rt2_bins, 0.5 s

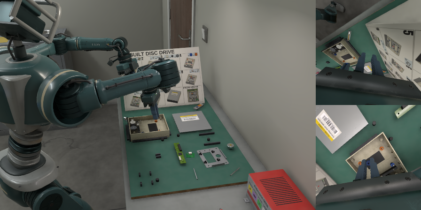R 476 -192 81, 8 -16 -98, -89 -45 1, 11. L 540 4 157, 5 -30 -95, 98 17 0, 19. Base. Camera -399 -990 762, 66 59 -47, 65 -76 -3

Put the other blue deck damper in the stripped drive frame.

0 111 174 123 129 128 193 238 128 128 128 128 128 128 212 128 128 128
